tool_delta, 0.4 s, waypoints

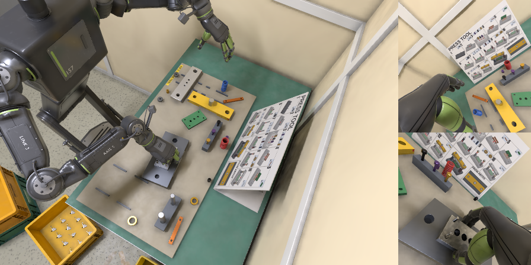R -70 920 373, -1 100 0, 93 1 -36, 51, tips 15 13 125, 25 79 125, 6 79 126, -10 43 56, -22 42 51. L 100 680 702, 0 100 0, -89 0 45, 96, tips 15 12 123, 21 -106 124, 4 -106 125, -13 -107 122, -28 -104 102. Base. Camera 972, 6 88 46, 100 -7 0

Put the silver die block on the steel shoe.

R501500501500500500495t500499500i500501500m500501500r500500500l501500500 L500500500500500500500 B500500500
